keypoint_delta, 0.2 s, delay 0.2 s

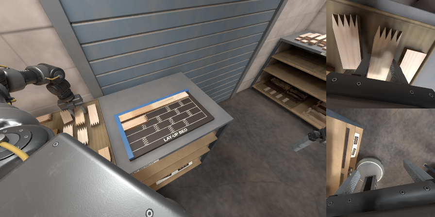R 509 416 161, 0 100 0, 88 0 -48, 110. L -521 616 508, 0 100 1, 88 0 48, 47. Base. Head 29 49. Camera 647, 0 75 66, 100 0 0

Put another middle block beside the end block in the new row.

R500500499 L500460499489501493513501506 B500500500
